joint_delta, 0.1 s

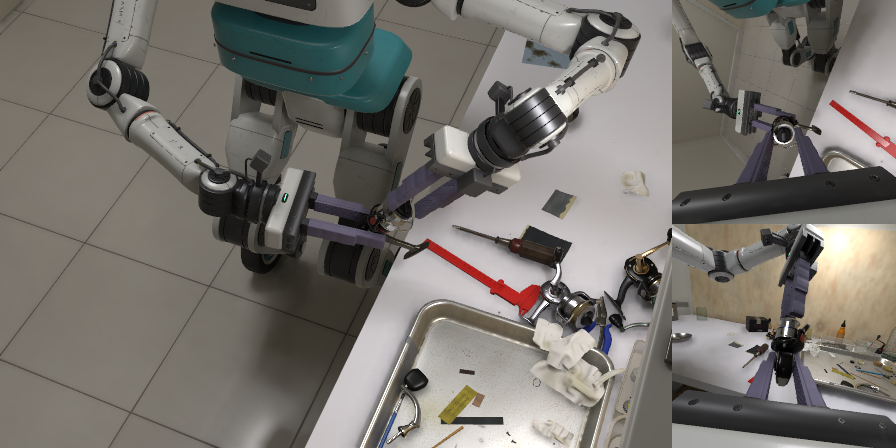R joints 55 -2 -75 68 -51 35 -79, 398 311 887, -17 98 -12, 98 18 0, 31. L joints 21 82 -3 101 120 -93 -133, 392 354 961, 10 -60 -80, -43 69 -58, 40. Torso joints 279. Camera 1175 630 1954, -56 -28 -78, -40 92 -5

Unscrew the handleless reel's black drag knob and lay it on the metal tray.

R498500502499501501497469 L469467554503475477290500 T501
